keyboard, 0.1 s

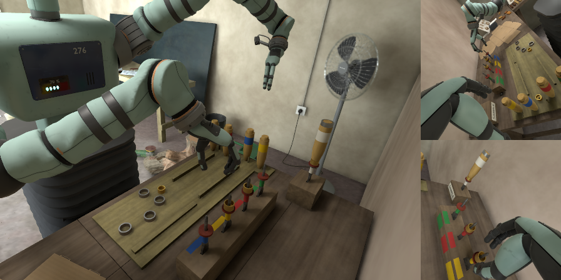R 25 289 409, 1 100 3, 99 -1 -13, 34, tips 12 16 105, 20 63 106, 5 63 105. L 210 215 818, 0 100 -1, 25 1 97, 81, tips 13 10 103, 20 -89 104, 5 -89 105. Base. Camera 491, 2 48 88, 100 -5 0

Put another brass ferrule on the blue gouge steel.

R> a18 f11 w18 q1
